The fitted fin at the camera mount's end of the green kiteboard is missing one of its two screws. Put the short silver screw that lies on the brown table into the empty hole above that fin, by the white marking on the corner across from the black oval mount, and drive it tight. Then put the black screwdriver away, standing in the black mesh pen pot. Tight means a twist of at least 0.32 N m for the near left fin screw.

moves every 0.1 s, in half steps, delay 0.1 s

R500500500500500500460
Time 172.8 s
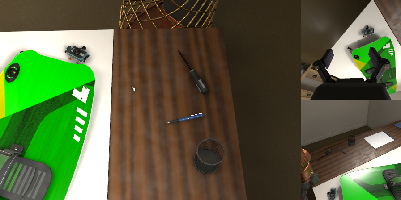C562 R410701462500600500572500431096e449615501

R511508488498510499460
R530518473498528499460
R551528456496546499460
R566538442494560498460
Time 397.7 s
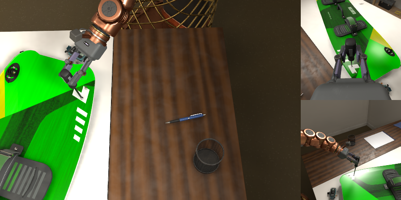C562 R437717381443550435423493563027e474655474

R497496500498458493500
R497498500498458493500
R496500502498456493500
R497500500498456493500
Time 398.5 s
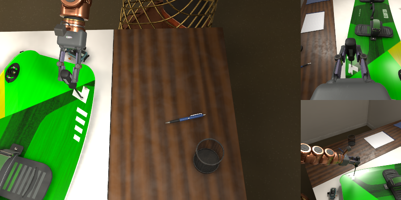C562 R437717381492551415401501511027e451653486

R496498502496456492500
R497498500495458494500
R497500500495458494500
R494502501498458493500
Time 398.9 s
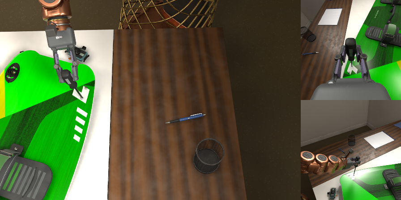C562 R437717381519550416402505481027e442655484

R494502501496462495500
R500508503498476496500
R500508503497490498500
R500506503
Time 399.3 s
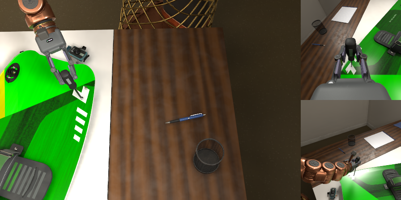C562 R436718381541548423410508458027e435662479

hold
R501502498
hold
hold
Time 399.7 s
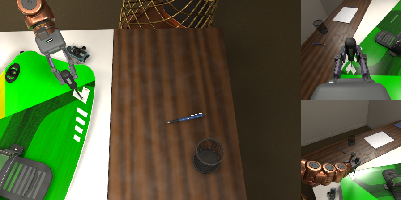C562 R436718382542548423410508456027e435663479

hold
hold
R502500501
R503500502
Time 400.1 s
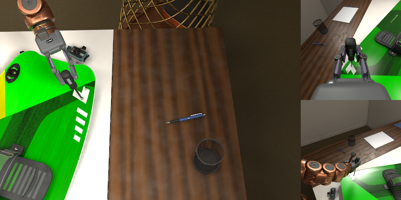C562 R436718382542548423410508456027e435663479

hold
R501502498
hold
hold
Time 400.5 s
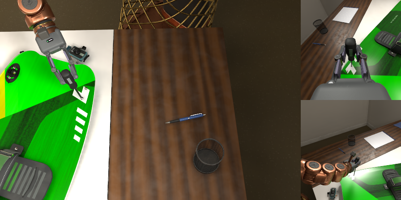C562 R436718382542547423410508456027e435663479

hold
R502502501
R502502504
hold
R501502498
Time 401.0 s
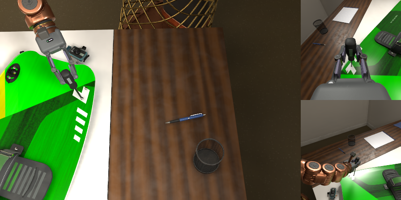C562 R436718382542547422410508457027e435663479

hold
hold
hold
hold
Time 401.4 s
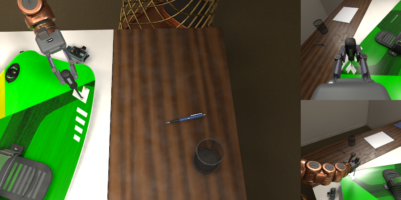C562 R436718382542547423410508456027e435663479

R501502498502516501500
R502504497505532504500
R504502498504540505500
R501502498504540505500
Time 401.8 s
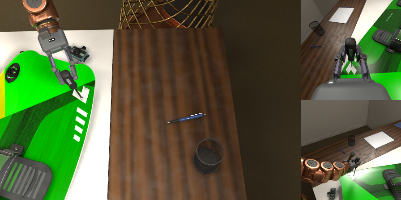C562 R436719382532549419406507467027e437660481

R502502501504540505500
R502502501505540504500
R502498501503540502500
R502502501503540502500
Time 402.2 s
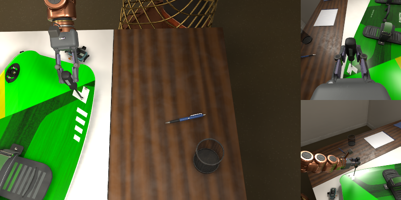C562 R437719381506550414400503495027e445655486

R503500500504542505500
R503504500505542504500
R503502500503542502500
R502502501502542504500
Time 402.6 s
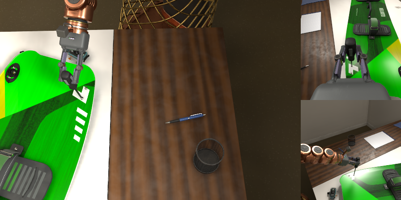C562 R437719381480551417403500523027e453657487

R503504500502542504500
R501504498502542504500
R501502498502542504500
R500502500502542504500
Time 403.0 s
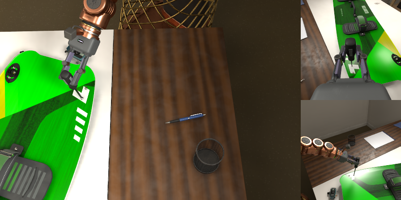C562 R437719381455551427413496550027e464659481

R500504500502542504500
R500502500501544506500e588504433
R500500500501544506500
R503502500501542506500
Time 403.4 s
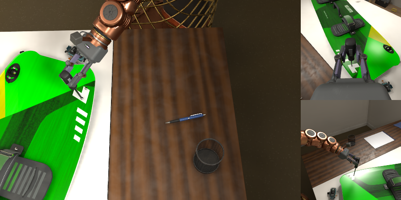C562 R437719381434550444432492573027e480659470

R500500500501542506500
R503500500501538506500
R506494499502524504500
R504490498502506501500
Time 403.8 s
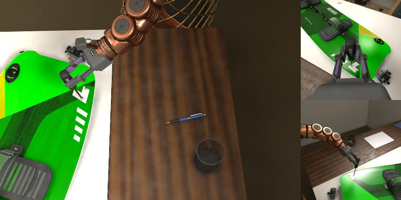C562 R437719381419548466456490589027e498665457

R500490500500486497500
R499492502498470496500e430456547
R498496503498462493500
R497496500499460492500
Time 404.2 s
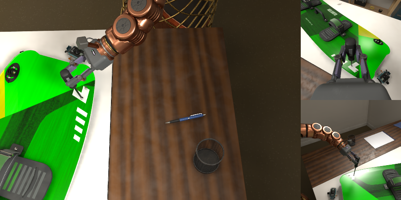C562 R438717381421547460450489586027e495662460

R496496499499458492500
R496500499499458492500
R496498502499458492500
R496498502499458492500
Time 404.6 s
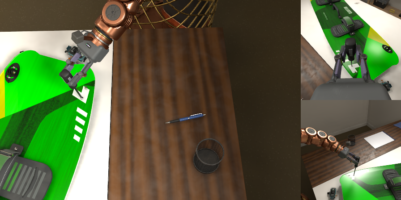C562 R438717381438550440428493569027e478656472

R497500500498456493500
R496496502498458493500
R496498502498458493500
R496500502498458493500
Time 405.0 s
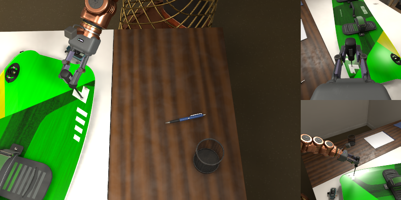C562 R437717381460552425411496545027e463655482

R494500501498456493500
R496500502498456493500
R497498500498458493500
R496498502498458493500
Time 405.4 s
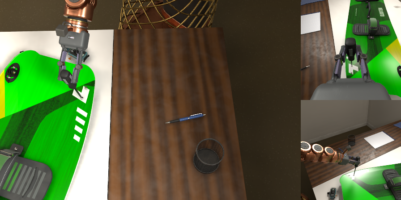C562 R437717381485552416402501517027e453653485

R496500502498458493500
R494500501496458492500
R496498499495458494500
R496502502496458495500
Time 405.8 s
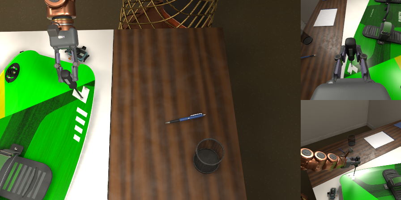C562 R437717381512551415401505489027e445653484

R496500502496458495500
R496504502498462493500
R498510503496474495500
R500508503
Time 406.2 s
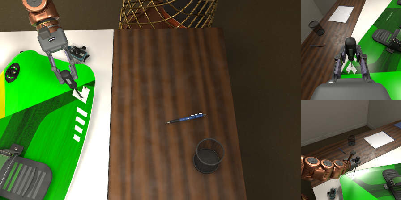C562 R436718381538550422408508461027e436660479

hold
hold
hold
R503504500
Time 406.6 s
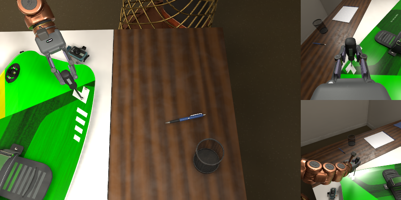C562 R436718382542548423410508457027e435662478

R506504499
hold
R500502500501500498500
hold
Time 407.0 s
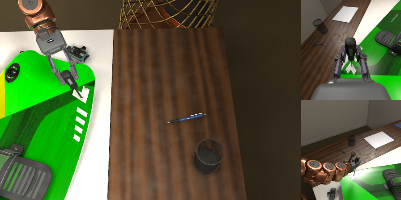C562 R437718382541548423410508457027e435662478

hold
hold
R502502501502516501500
R502504501500532503500
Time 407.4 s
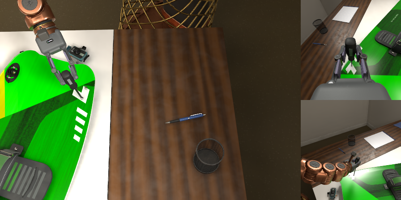C562 R436718382542548423410508457027e435662478

R503504502501538506500
R503502500504540505500
R500500500505540504500
R500500500505540504500
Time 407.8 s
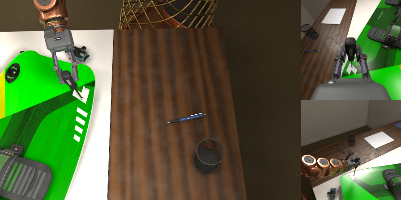C562 R437719382519549415402505481027e441657484

R502500501503540502500
R502502501502542504500
R502498501504542505500
R502504501505542504500
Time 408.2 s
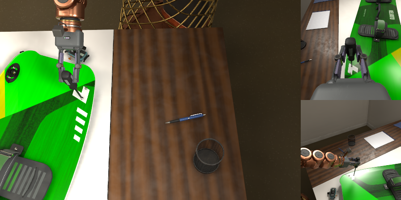C562 R437718382493550414400501509027e449656487

R503504500503542502500
R502504501502542504500
R500504500502542504500
R498500499502544504500
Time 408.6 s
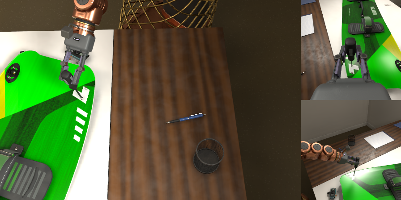C562 R437719382467551421407497537027e457661486

R500500497502544504500
R501500498501542506500
R500500500501542506500
R500502500501542506500
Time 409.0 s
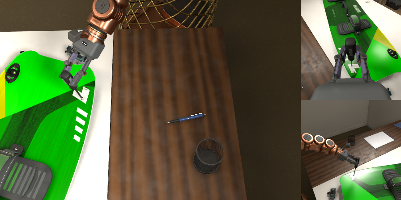C562 R437719382444551435422494562027e471661477

R500502500501542506500
R500498500501542506500e590500423
R500500500501544506500
R500502500501540506500e584526425
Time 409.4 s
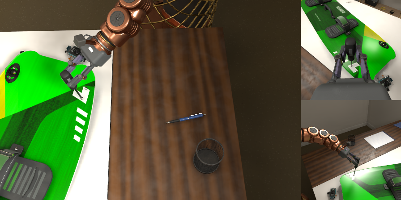C562 R437718381426549454443491582027e489662465

R506494499501524506500
R501490498500506500500
R497490500500486497500
R497490500498470496500
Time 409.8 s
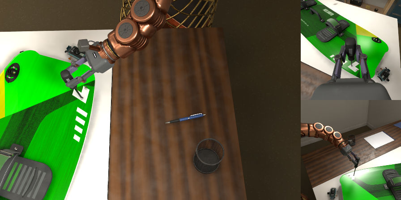C562 R438718381418547468459488590027e501665455

R499498502498462493500
R499498502499460492500
R496496502499458492500
R494498501499458492500
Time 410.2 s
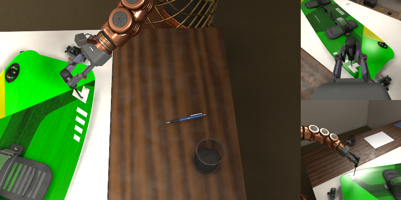C562 R438717381428548450439491578027e486659466

R497498500499458492500
R497498500498458493500
R499498502498456493500
R496496502498458493500
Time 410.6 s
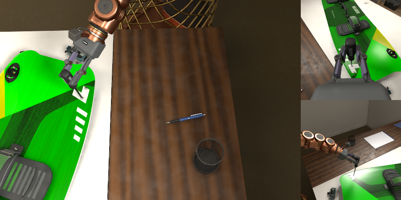C562 R438717381448551431418494557027e470656477

R493498502498458493500
R494500501498458493500
R494500501498458493500
R496500502498458493500
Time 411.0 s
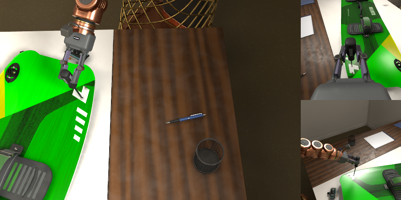C562 R437717381472552419405498532027e457655485

R496498502498456493500
R496498502498456493500
R496500502498458493500
R494498501496458492500
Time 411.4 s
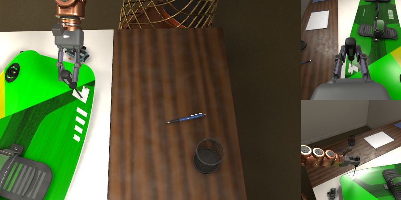C562 R437717381499552414400503503027e449653485

R494496501495458494500
R496500502496458495500
R494500501496460495500
R496504502496462495500
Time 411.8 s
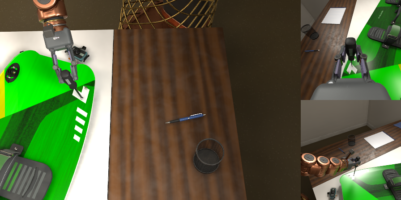C562 R436717381526550417404507474027e440656482

R499508502496474495500
R499506502
hold
hold
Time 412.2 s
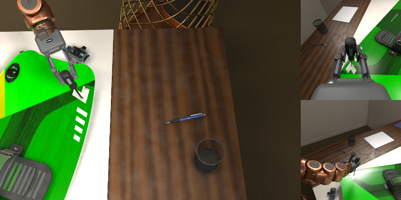C562 R436719382542548423410509457027e435662478

R500502500
R500502500
hold
hold
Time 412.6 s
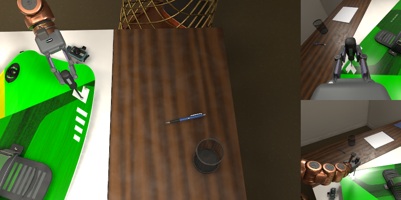C562 R436719382542548423410509457027e434662479

hold
R501502498502516501500
R503502500502532504500
R504502501502538507500
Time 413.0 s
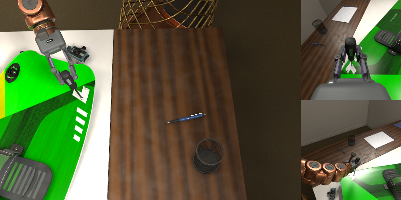C562 R436719382538548421408509461027e435661479

R503502500504540505500
R503502500504540505500
R503500500504540505500
R502500501505540504500
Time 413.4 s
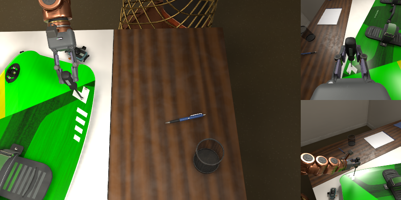C562 R437719382513550414401504488027e443656485

R502502501505540504500
R502498501505542504500
R503502500504542505500
R504504501502542504500
